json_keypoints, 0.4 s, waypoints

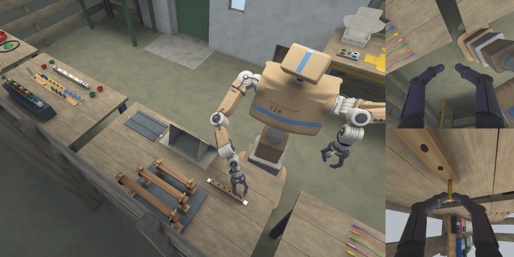R 536 -73 921, 35 45 -82, -78 62 0, 5, tips 0 -11 146, 0 11 146. L 308 263 1203, 2 4 -100, -53 -85 -5, 20, tips 0 19 146, 0 -18 147. Base. Camera 1079 -74 2200, -54 -30 -79, -45 89 -4
{"right": {"points": [493.6, -126.8, 1019.6, 545.8, -80.4, 921.3, 526.3, -64.8, 921.4], "thumb": [0.0, -11.0, 145.8], "index": [0.0, 10.6, 146.2]}, "left": {"points": [304.8, 258.1, 1323.2, 296.9, 245.7, 1202.4, 318.2, 280.0, 1204.2], "thumb": [0.0, 18.7, 145.8], "index": [0.0, -18.3, 146.8]}, "base": [0.0, 0.0, 0.000]}

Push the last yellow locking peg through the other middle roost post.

{"right": {"points": [470.3, -126.5, 1094.8, 528.6, -88.4, 996.6, 510.7, -81.5, 990.7], "thumb": [0.0, -3.4, 142.9], "index": [0.0, 0.2, 141.5]}, "left": {"points": [304.8, 257.9, 1323.2, 296.8, 245.3, 1202.4, 318.3, 280.1, 1204.3], "thumb": [0.0, 19.0, 145.8], "index": [0.0, -18.6, 146.9]}, "base": [0.0, 0.2, 0.000]}
